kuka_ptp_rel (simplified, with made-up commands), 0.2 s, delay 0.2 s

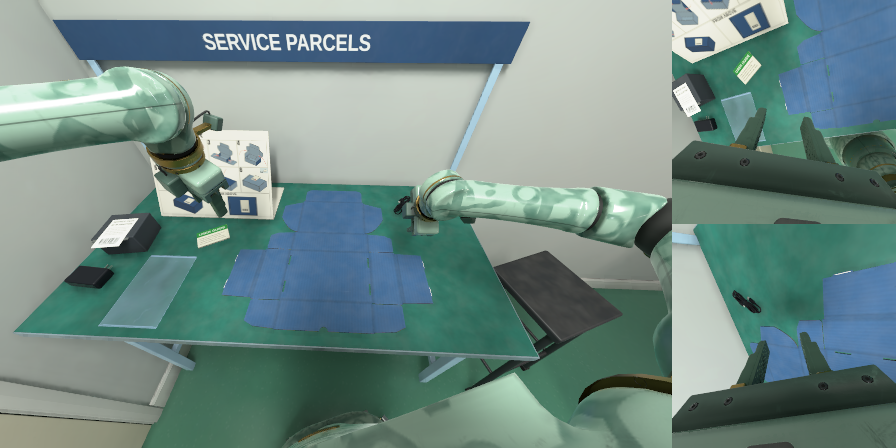R joints 73 65 -83 119 68 -89 14, 502 -335 151, 51 -17 -84, -80 25 -54, 44. L joints 113 29 -102 96 118 -99 51, 540 133 287, 27 7 -96, -70 -68 -25, 49. Torso joints 349. Base. Head -15 46. Camera 140 -22 586, 67 -18 -72, -26 -96 0

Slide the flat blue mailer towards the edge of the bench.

R: PTP_REL {A1 -1.46, A2 -0.70, A3 -0.50, A4 -1.16, A5 -2.17, A6 1.52, A7 0.07}
R: GRIP(10.9)
L: PTP_REL {A1 -7.64, A2 -0.55, A3 1.60, A4 -3.52, A5 -12.93, A6 8.66, A7 -18.14}
L: GRIP(19.0)
